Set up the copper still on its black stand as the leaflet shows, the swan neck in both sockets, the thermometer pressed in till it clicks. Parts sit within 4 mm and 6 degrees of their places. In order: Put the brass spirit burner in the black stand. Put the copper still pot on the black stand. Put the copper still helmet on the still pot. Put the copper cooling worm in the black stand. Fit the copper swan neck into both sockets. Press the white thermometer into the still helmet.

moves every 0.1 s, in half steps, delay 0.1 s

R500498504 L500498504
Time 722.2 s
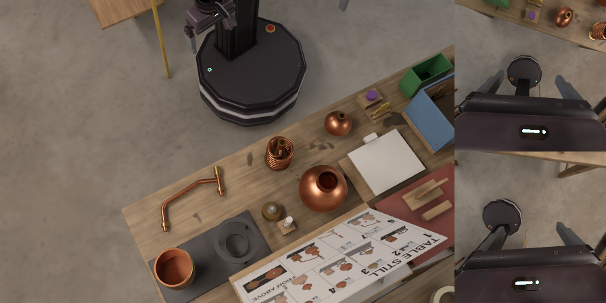C567 R490737430500600500422500438110e435649477 L587728455500600500422500438110e597625531

B501498500
B503494499
B506487499
B508480498
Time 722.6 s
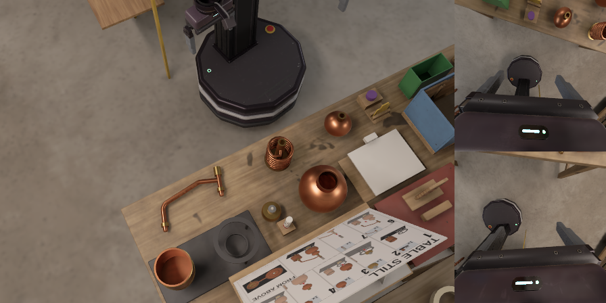C567 R490737430500600500422500438110e434649476 L586728455500600500421500438110e596625530

B511474497
B514469496
B516464496
B518459496
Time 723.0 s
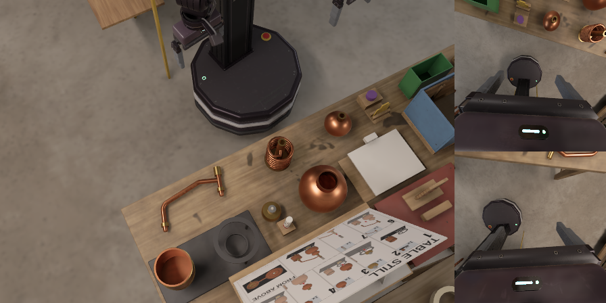C567 R482737417500600500421500439110e428649466 L578728441500600500421500439110e590626518

B520455496
B521451495
B522448494
B523446494
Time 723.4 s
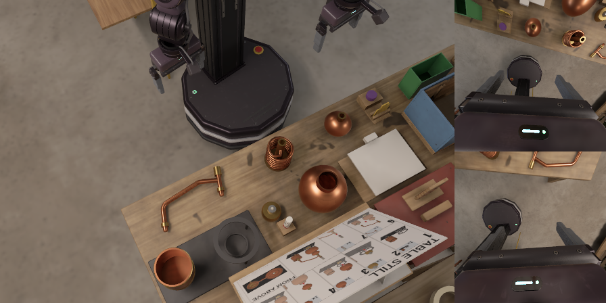C567 R469737398500600500420500440110e417649449 L566728421500600500420500440110e579626499

B524445494
B524444494
B524444494
B524445495
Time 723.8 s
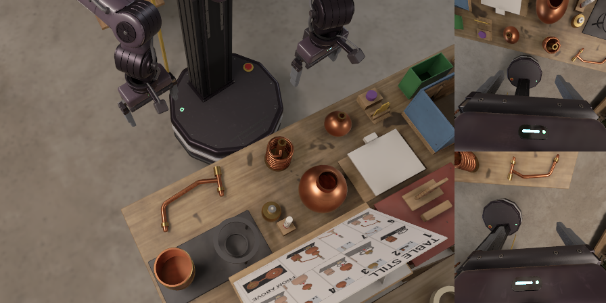C567 R453737376500600500419500442110e402649427 L551728396500600500419500442110e566625474

B524446495
B523448494
B521451494
B519455495
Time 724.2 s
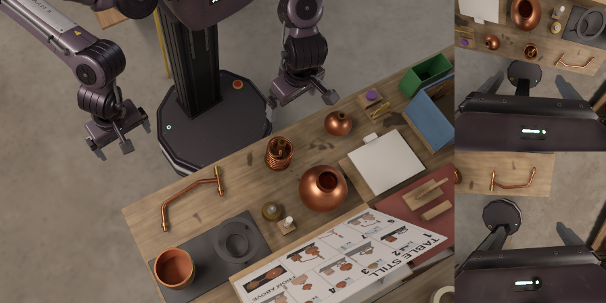C567 R438737354500600500418500443110e387649407 L536728373500600500418500443110e552625451

B518459496
B516464496
B514469497
B511475498
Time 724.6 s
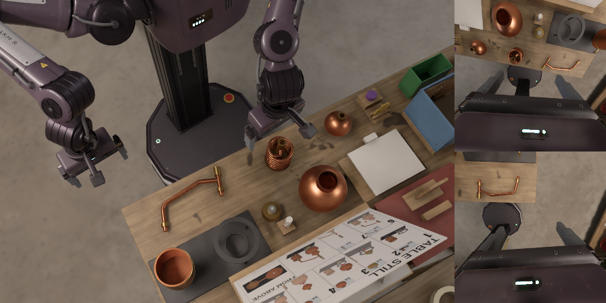C567 R427737340500600500417500444110e376649391 L525728358500600500417500444110e541625433

B508480498
B506486498
B503493499
hold
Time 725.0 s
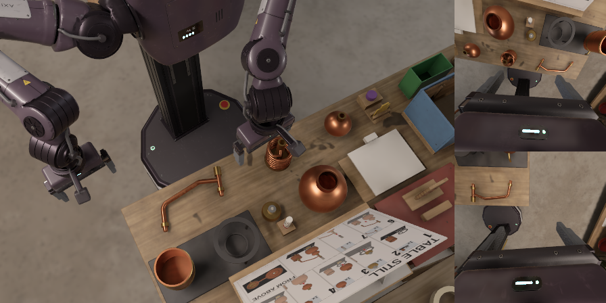C567 R421737331500600500417500444110e370649383 L519728349500600500417500445110e536625424

hold
hold
hold
hold
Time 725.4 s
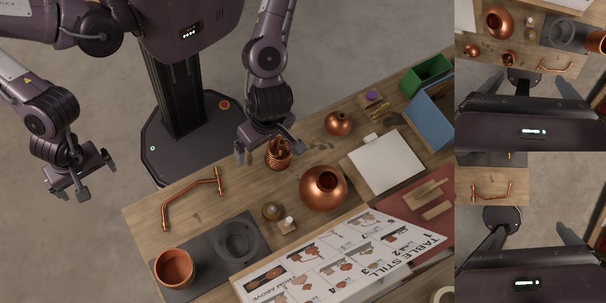C567 R421737332500600500417500444110e370649383 L520728349500600500417500445110e535625424

L498500500
hold
hold
hold
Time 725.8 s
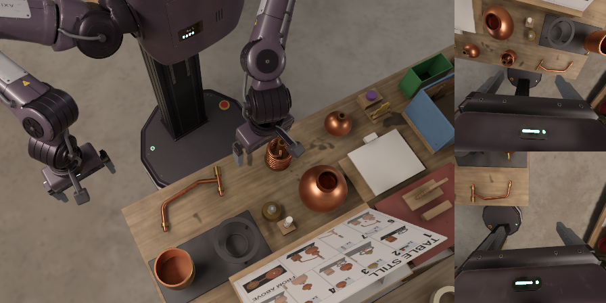C567 R421737332500600500417500444110e370649383 L519728349500600500417500445110e535626423

hold
hold
R500500502
R502502502500502498500
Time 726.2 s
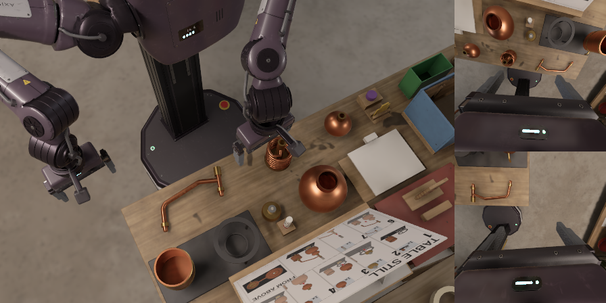C567 R421737332500600500417500444110e370649383 L519728349500600500417500445110e535625423

R504504504500504494500e490516498
R506506504500506492500e486526498
R508510504500506492500e486528496
R512512504500506490500e484532496
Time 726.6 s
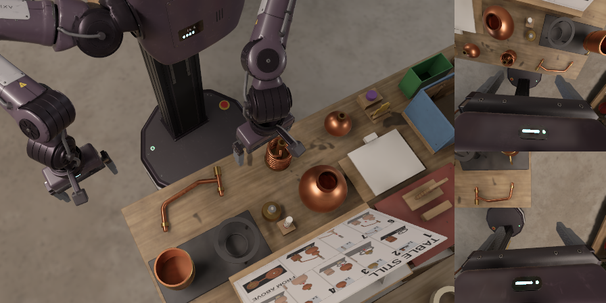C567 R422739332505600500415504447110e368652383 L519728349500600500417500445110e535625423

R516514502502508488500e480538494
R520516502502508486500e482544492
R526518504502506486500e482548490
R532518504502506486500e484550486
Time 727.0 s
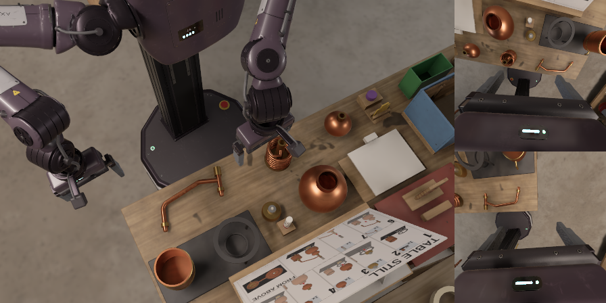C567 R426743332514599501413513452110e364660382 L519728349500600500417500445110e535625423

R536520504502506486500e488552482
R542520504504504486500e492552476
R548518506504500486500e494558472
R552516506502498486500e500556470
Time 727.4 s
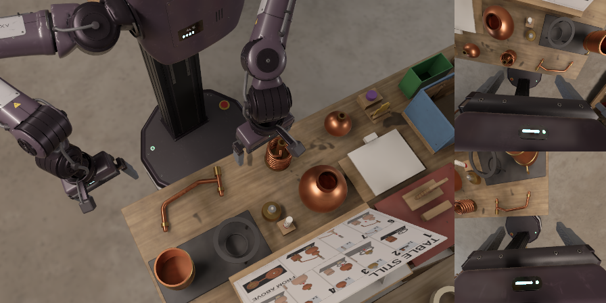C567 R434747332525597503414524456110e361671379 L519728349500600500417500445110e535625423

R556514504502498488500e506546464
R558514506502496490500e512546458
R558510506500494492500e514540458
R556506506500494494500e518528456
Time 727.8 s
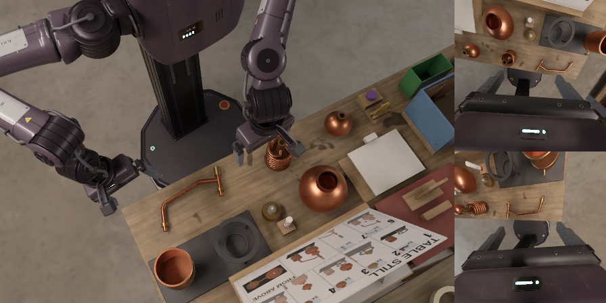C567 R447751332533594506417532454110e362682371 L519728349500600500417500445110e535625423

R554504506498492496500e522524452
R550502504496492500500e528516450
R544500502496492502500e530506454
R540498500494490504500
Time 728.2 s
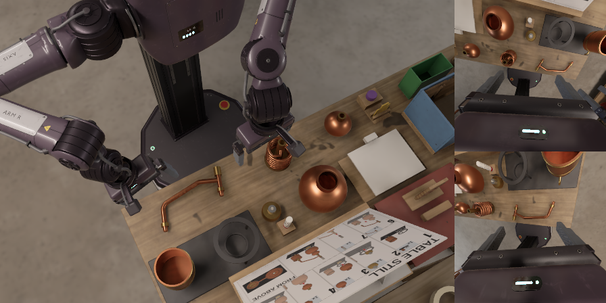C567 R458752333534594506421532449110e367687361 L519728349500600500417500445110e535625423

R534496498492492506500
R526496494490494506500e530486464 Le498502494
R520494492488494508500e528476470
R516492486486494510500e530468470
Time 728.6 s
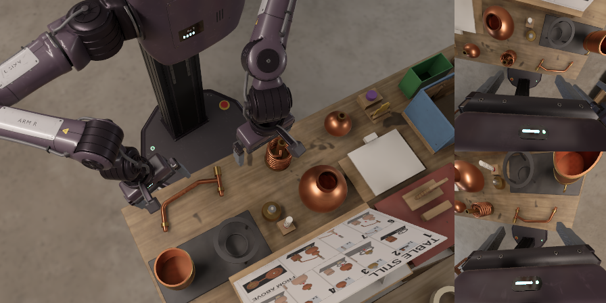C567 R465752331530595503422526443110e374687353 L519728349500600500417500445110e535625423

R510492486488496510500e526468476
R504490484488498510500e520470482
R500490484488498510500e520472484
R498490484488498510500e518474486
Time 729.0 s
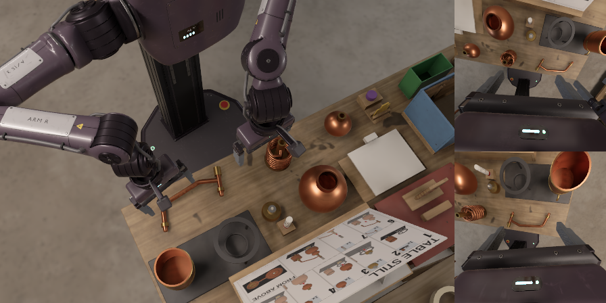C567 R467750327522597494423514438110e379680347 L519728349500600500417500445110e535626423

R496490486488500508500e514474492
R496490488490500506500e512476496
R496490488492500506500e508478496
R496492490494502504500
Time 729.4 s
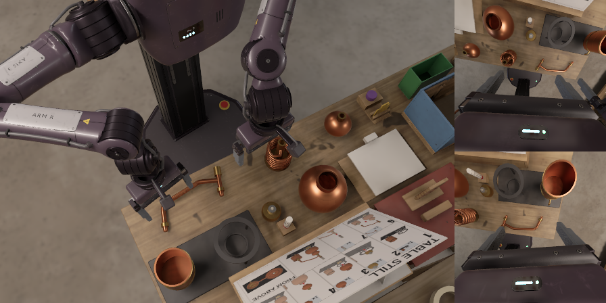C567 R466749324517598487422505437110e382675346 L519728349500600500417500445110e535626423

R496494496496502504500
R498498500
R500498502
hold
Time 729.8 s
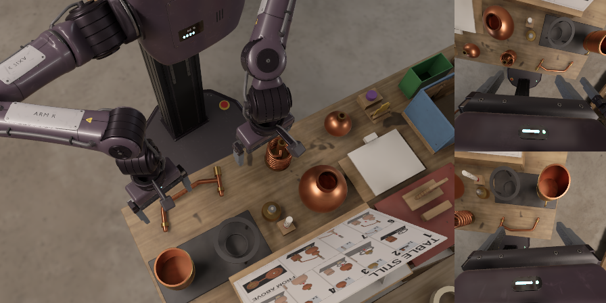C567 R465748322514598484422501438110e384673345 L519728349500600500417500445110e535625423

hold
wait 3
R500498506
R500496506
hold
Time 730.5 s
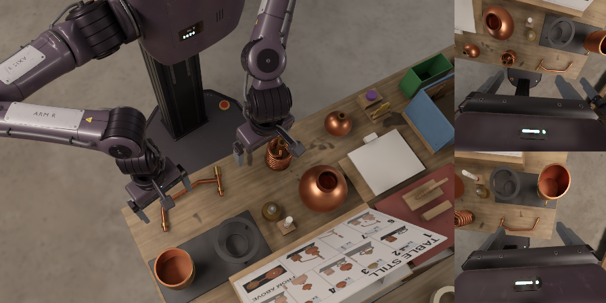C567 R465748322514598484422501438110e383673345 L519728349500600500417500445110e535625423

hold
L500498504500496500500
L500498504500478500500
L500500502500454500500
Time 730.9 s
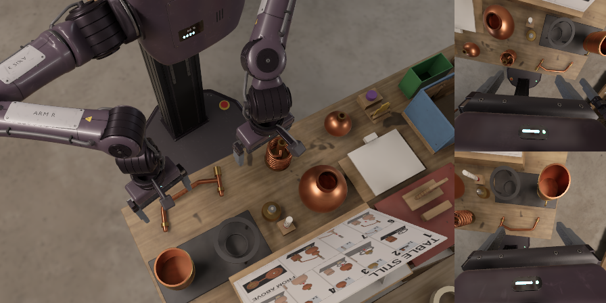C567 R465747322514598484422501438110e383673345 L519728349500600500417500444110e535625423

L502500502500424500500
L502500504500404500500
L502498504500396500500
L500498504500394500500
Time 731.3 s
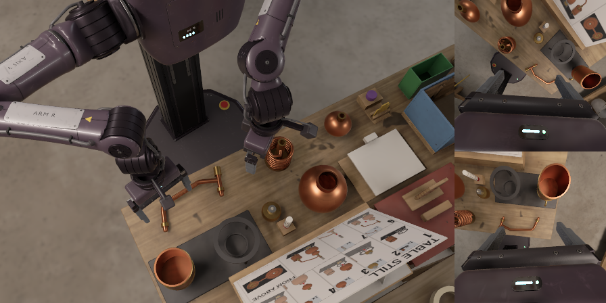C567 R465747322514598484422501438110e383673345 L519728349500600501467500405110e540628422

L500498504500394498500
R504500504498498500460 L500500502500394498500
R518508508498494500460 L500500502498394500500
R538518512500490500460 L502496502498394500500
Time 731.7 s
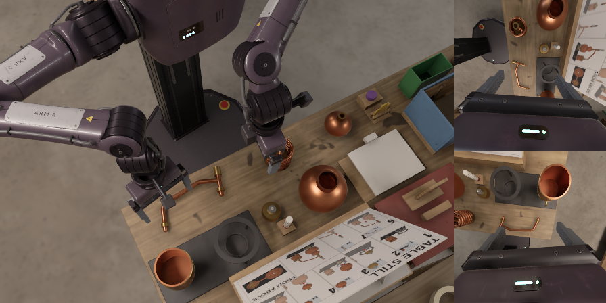C567 R466748323514598484423501437110e384673345 L519728349500600500547500412110e546632419

R564528514498484498500e560470468 L506486502500398506500
R584536515498478498500e578470460 L512474498500404514500
R592540519498474498460e588486457 L518460494502410524500
R594542521498474498463e590508457 L522446490502416532500
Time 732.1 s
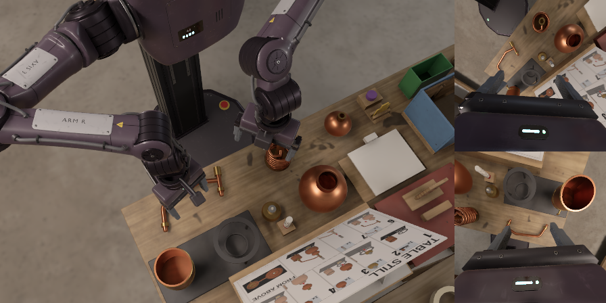C567 R480755325517598485432501427076e396667338 L521724348493600499595506469110e555637418

R594544521498474498500e592510463 L522438490504418534500
R594544521498474496500e596508471 L522436488508420536500
R592542521498474496500 L522436488514422538500
R592542521498474498500 L522436488518422542500
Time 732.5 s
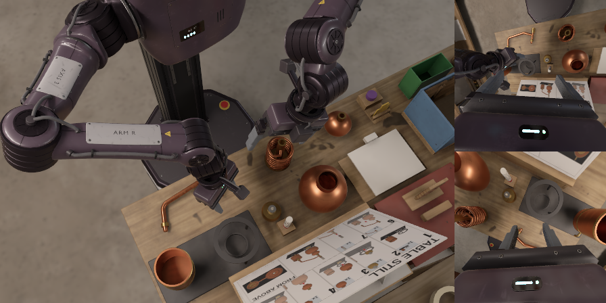C567 R501765329520597488448501415046e417668330 L526710344469595491589532531110e570643424

R592544519498474498500 L524436488520424542500
R588546517498476496500e590526497 L526434486524428542500
R576556516498480496500e580532502 L524434486528430546500
R560564510498486498500e570540504 L522434488528436546500
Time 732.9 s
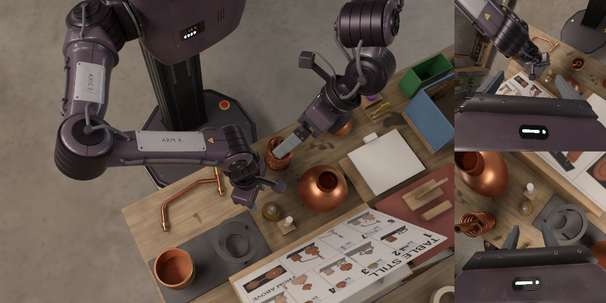C567 R519775333523597491463500407046e438672328 L531698341450585483550545574110e579650429

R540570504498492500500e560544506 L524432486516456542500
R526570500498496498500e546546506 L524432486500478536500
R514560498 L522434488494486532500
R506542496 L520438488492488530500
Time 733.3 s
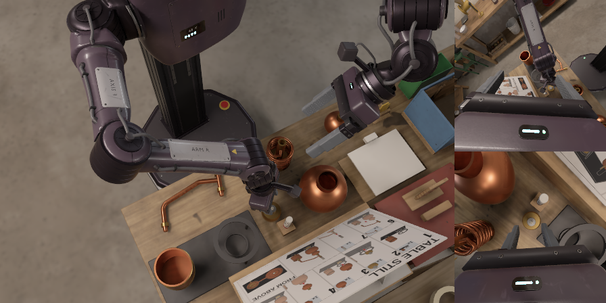C567 R530790334524597492470500405046e451682329 L537683338432568472507543590110e585657432

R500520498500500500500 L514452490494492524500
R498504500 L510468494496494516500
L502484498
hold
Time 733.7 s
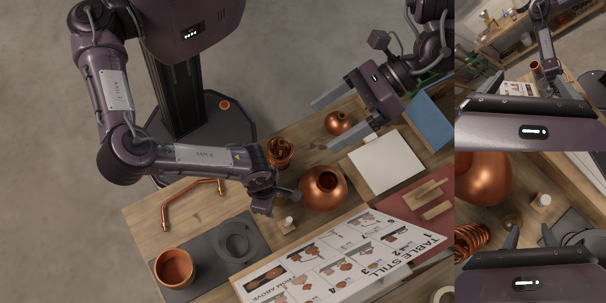C567 R531796333525597492470500405046e453686330 L541672335423553464491547588110e588661434

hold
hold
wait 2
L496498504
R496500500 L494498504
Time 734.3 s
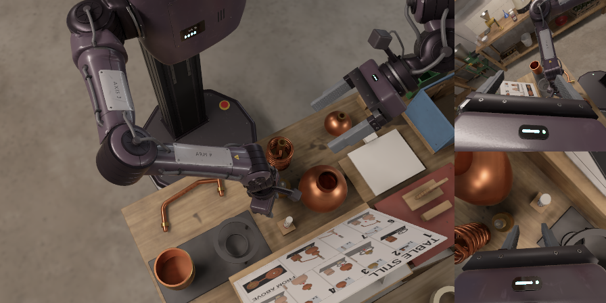C567 R531796333525597492470500405046e453686330 L541672335423553464492547588110e588662434

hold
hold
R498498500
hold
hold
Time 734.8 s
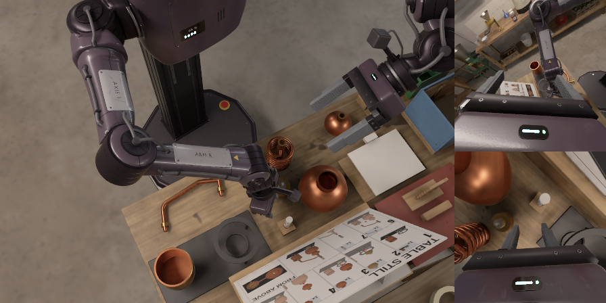C567 R530796333525597492470500405046e453686330 L541672335423553464492547588110e588662434

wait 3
R506490520
R514484542
R522480562
R528486574e542500516
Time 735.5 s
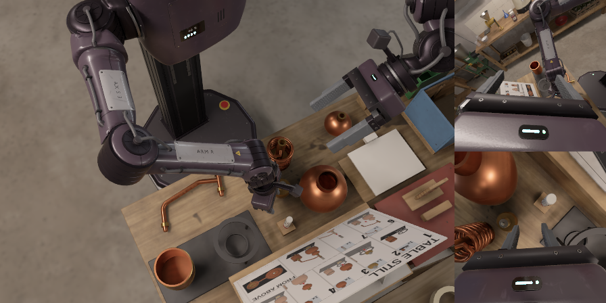C567 R531795336525597492470500405046e454685330 L541672335423553464492547588110e588662434

R530518564e548518520
R528548540e544538518
R518554518e532540516
R508540504e518526510
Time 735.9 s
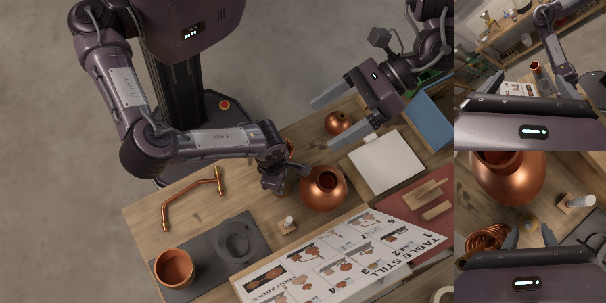C567 R539798350524597492470499405046e464689334 L541672335423553464492547588110e588662434

R500520500 L494500502
hold
R498498502
R498498502500500498460
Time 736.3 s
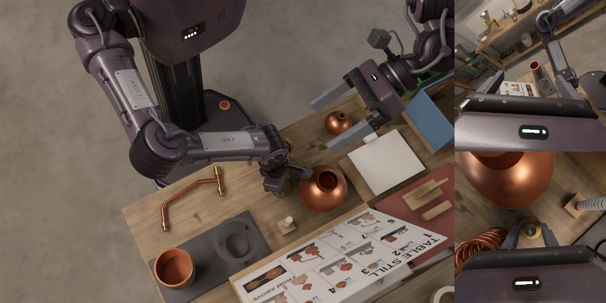C567 R540804350524597492470499405046e466693335 L541672335423553464492547588110e588662434

R498500500500500498460
R498500500502500500460
hold
R498498500500500500469
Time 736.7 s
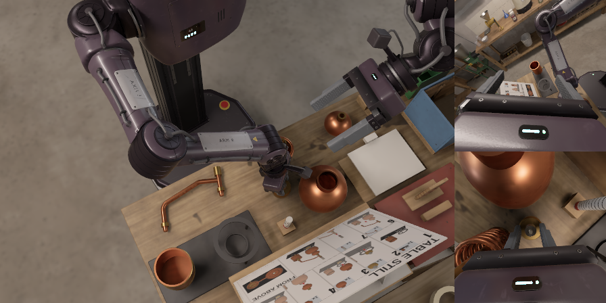C567 R540804351525596492470500405039e466693335 L541672335423553464492547588110e588662434

hold
R498498502
hold
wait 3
R498478500
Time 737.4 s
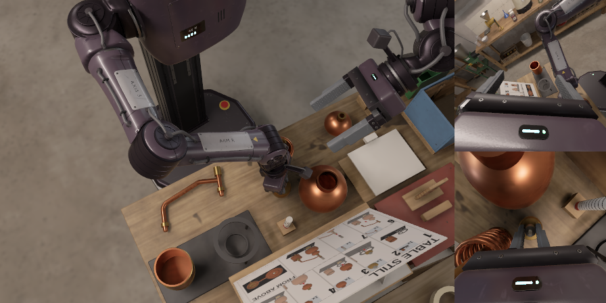C567 R540804351525597492470500405023e466693335 L541672335423553464492547588110e588662434

R496458498
R488438488500504500500
R478426478500508500500e470456486
R466428460500516500500e458452484
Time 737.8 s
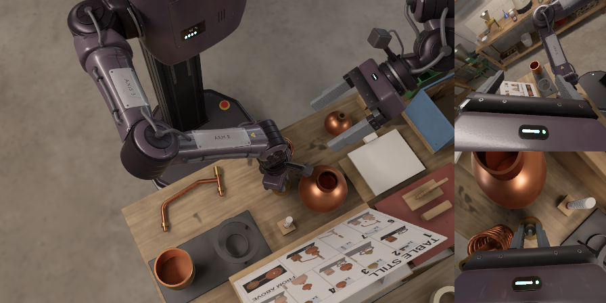C567 R539796349525597492469500405023e463688333 L541672335423553464492547588110e588662434

R454438446500520500500e446464482
R446446438500522500500e436470482
R442452434500524500500e436472486
R442456430500526500500e438476490
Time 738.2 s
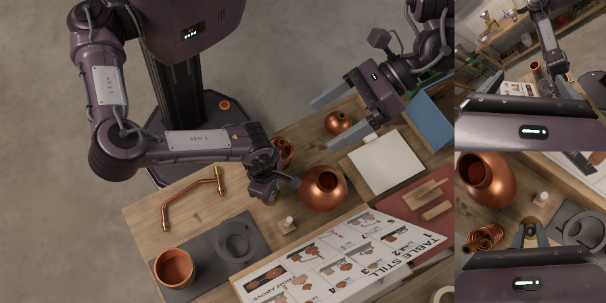C567 R528781336523596488454500411023e450679329 L541672335423553464492547588110e588662434

R440460428500528500500e442480494
R438466428500528502500
R438476430500526502500
R444504432498524500500
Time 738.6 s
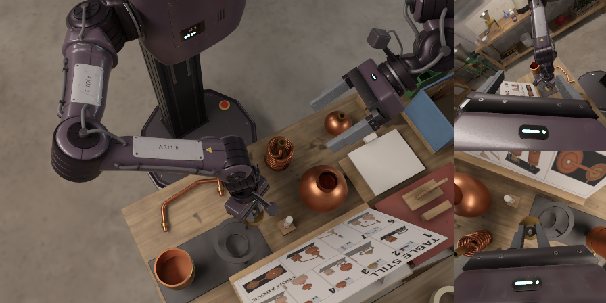C567 R515773320520597484436500423023e436674328 L541672335423553464492547588110e588662434

R452534442500520500500
R468558464500514500500e496526496
R484570484e510532496
R494574496498502500500e514556494
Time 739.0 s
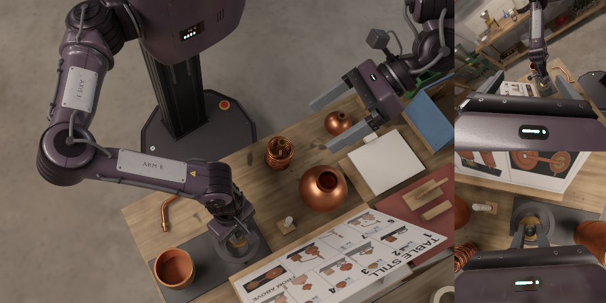C567 R506782309518597482427500432023e429678327 L540672335423553464492547588110e588662434

R498570500e512558496
R498556502
R498538504
R500518504
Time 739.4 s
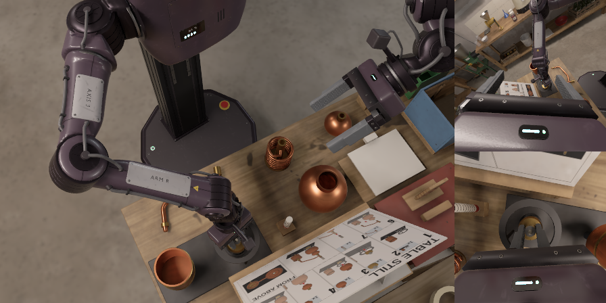C567 R506797309517597481426500432023e431688326 L541672335423553464492547588110e589662434

hold
hold
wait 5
R498502502
R498506502
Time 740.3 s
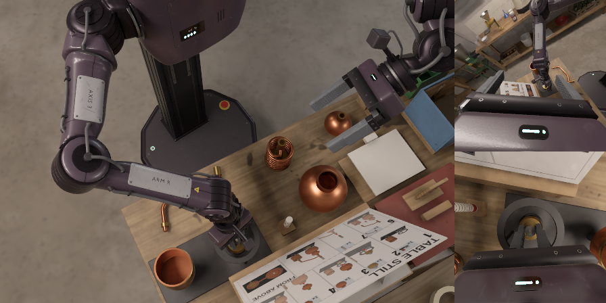C567 R506798309518597481426500432023e431689326 L541672335423553464492547588110e589662434

R498510502
R498512502
R498514502
R500512502
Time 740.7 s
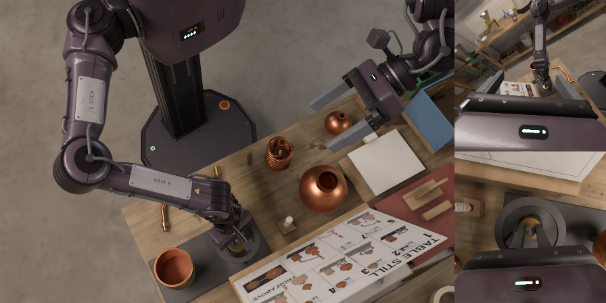C567 R506801309518597481427500432023e432691326 L541672335423553464492547588110e588662434

hold
hold
hold
R498500502500500500515
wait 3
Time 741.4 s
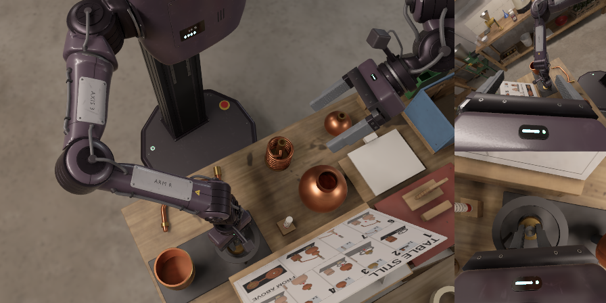C567 R506802309518597481426500432023e432692326 L541672335423553464492547588110e589662434

hold
R500498502
hold
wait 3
R498478504
